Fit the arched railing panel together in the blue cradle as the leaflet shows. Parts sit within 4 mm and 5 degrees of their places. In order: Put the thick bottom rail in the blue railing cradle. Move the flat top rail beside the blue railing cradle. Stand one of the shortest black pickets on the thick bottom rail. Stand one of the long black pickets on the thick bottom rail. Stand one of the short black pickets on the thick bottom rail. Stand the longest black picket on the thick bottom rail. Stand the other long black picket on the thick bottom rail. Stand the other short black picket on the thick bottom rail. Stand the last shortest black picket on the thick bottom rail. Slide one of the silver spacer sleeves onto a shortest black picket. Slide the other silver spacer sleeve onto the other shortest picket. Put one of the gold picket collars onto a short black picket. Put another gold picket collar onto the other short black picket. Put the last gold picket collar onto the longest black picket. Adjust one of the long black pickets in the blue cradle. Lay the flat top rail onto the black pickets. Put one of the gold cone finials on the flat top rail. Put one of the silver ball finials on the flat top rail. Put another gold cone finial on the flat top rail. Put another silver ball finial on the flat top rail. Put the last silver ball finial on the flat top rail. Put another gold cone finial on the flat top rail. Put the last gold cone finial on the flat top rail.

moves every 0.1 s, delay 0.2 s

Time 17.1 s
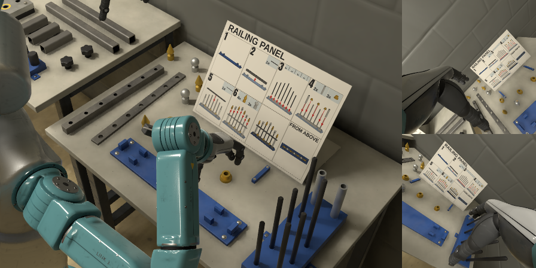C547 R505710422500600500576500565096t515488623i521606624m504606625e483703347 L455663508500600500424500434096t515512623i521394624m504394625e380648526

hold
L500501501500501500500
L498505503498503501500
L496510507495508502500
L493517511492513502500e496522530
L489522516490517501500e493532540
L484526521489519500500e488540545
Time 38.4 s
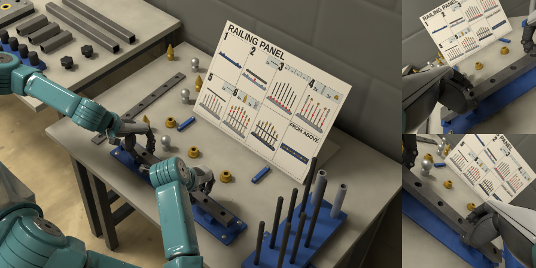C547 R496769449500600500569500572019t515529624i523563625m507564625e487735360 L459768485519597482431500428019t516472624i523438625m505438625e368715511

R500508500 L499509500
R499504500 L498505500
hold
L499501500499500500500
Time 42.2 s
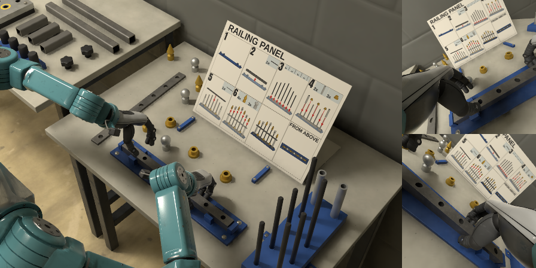C547 R496773450500600500569500572033t515523624i524572625m506571625e486737359 L459760486519597482434499425037t515479624i522427625m504427626e369711512

hold
Lt499501501i499499501m500501499
Lt499508502i498491502m500510495
Lt500519501i497480501m500522479
Lt500526499i495473498m501527461
Lt501523497m502517458
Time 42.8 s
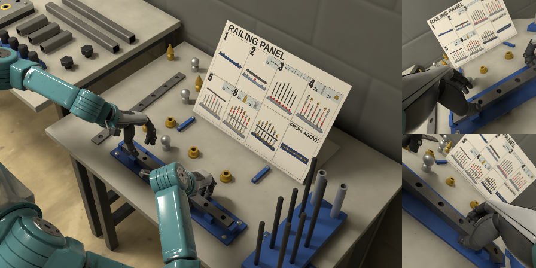C547 R496773450500600500569500572033t515523624i524572625m506571625e486737359 L459760487519597482434499425045t515488626i520416627m504439617e369711512

Lt500515497i497488497
Lm501502491
Lm500500497
Lm500500498
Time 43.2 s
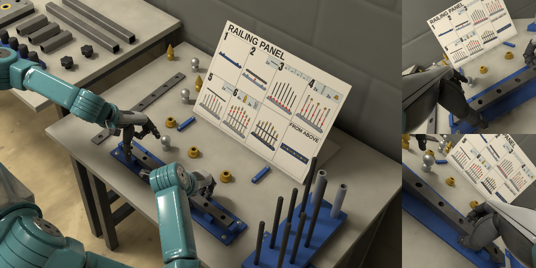C547 R496773450500600500569500572033t515523624i524572625m506571625e486737359 L459760487519597482434499425070t515511623i515395624m506457576e369711512

hold
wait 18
R500495499 L500501505499496499500t500492502i500502501
R500487499 L500501512499492498500t500487502i500507502
R501479499m500501500 L500502520499487498500t500485500i500512502e497501501
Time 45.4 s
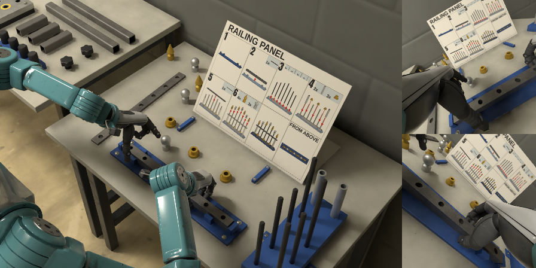C547 R496772449500600500569500572034t515523624i524572625m506571625e486737359 L459760487519597482434499425071t515511623i515394624m506457574e369711512

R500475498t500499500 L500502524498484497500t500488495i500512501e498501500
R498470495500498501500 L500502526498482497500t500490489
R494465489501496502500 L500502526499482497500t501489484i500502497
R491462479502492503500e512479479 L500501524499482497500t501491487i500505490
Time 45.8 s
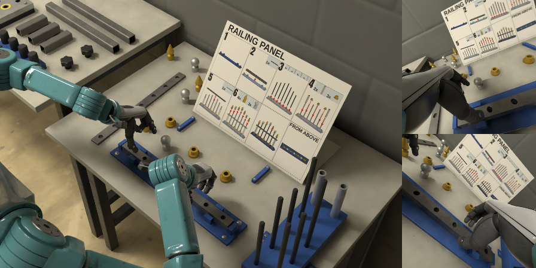C547 R496762448499600500569500573037t515521624i524572625m507573626e488733360 L459761497527595485453499412043t515492619i515411627m506457574e367713512

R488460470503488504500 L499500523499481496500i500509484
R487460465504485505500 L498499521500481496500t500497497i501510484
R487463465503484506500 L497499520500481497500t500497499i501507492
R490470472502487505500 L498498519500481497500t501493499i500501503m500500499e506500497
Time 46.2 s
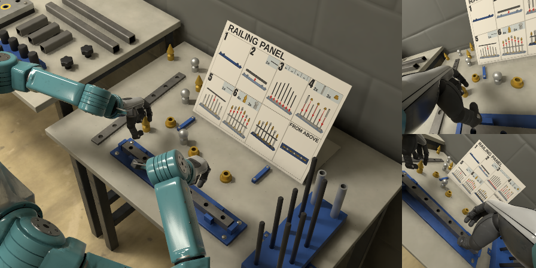C547 R491745438494600505557500582037t515521624i524572625m507573626e492723348 L459761507535593492478499402029t516483607i516421611m506457574e368715511

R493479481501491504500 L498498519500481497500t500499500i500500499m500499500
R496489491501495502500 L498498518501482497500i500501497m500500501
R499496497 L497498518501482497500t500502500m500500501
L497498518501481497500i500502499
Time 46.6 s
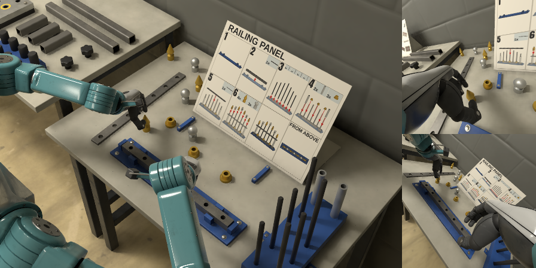C547 R487736429489599506544500590037t515521624i524572625m507573626e493715337 L459760515540592502505499400025t516480606i516424608m506456574e370715509

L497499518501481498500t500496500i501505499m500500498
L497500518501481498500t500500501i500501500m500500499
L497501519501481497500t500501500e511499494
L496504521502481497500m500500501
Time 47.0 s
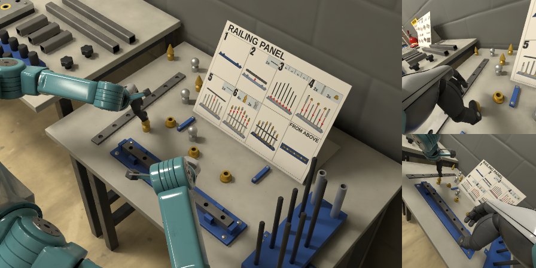C547 R487735429489599506544500590037t515521624i524572625m507573626e492715337 L458759523541590514532500405022t516479606i517428607m506456573e374716506

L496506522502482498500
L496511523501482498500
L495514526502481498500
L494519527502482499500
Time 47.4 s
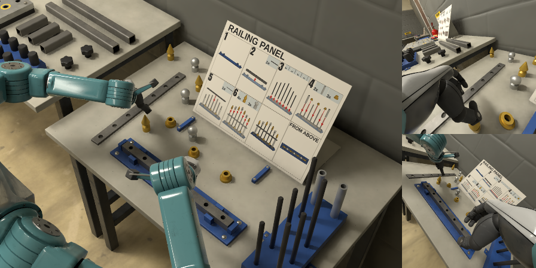C547 R487735429489599506544500590037t515521624i524572625m507573626e493715337 L456761532540588525554500416024t516480606i516426607m506456574e378717504

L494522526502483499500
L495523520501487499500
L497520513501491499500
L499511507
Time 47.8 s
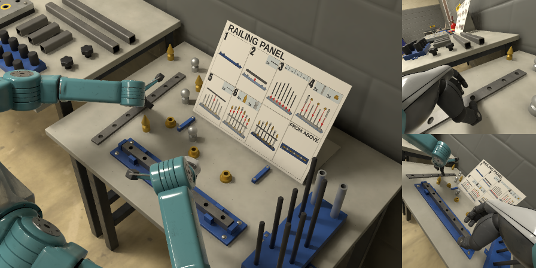C547 R487736429489599506544500590037t515521624i524572625m507573626e493715337 L453771544533587537575500433024t516481606i516426607m506456574e386719496

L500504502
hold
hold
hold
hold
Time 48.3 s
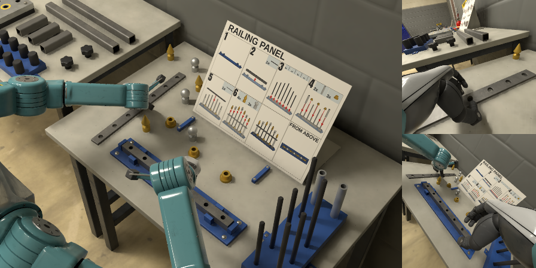C547 R487735429489599506544500590037t515521624i524572625m507573626e492715337 L453774546532586539577500436024t516481606i516426607m506456574e388719494

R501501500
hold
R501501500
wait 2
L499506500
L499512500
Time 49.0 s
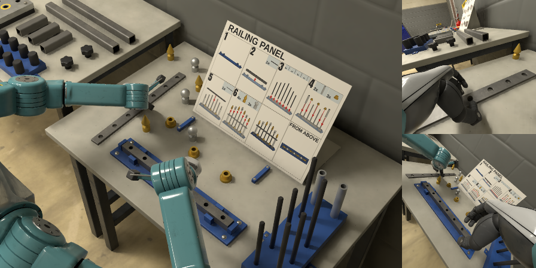C547 R488736429489599506544500590037t515521624i524572625m507573626e492715337 L453774546532587539577500436024t516481606i516426607m506456574e388719494

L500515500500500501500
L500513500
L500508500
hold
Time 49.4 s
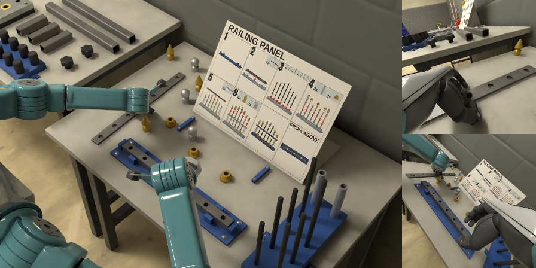C547 R488736429489599506544500590037t515521624i524572625m507573626e492715337 L453779546531587538577501436024t516481606i516426607m506456574e390721491

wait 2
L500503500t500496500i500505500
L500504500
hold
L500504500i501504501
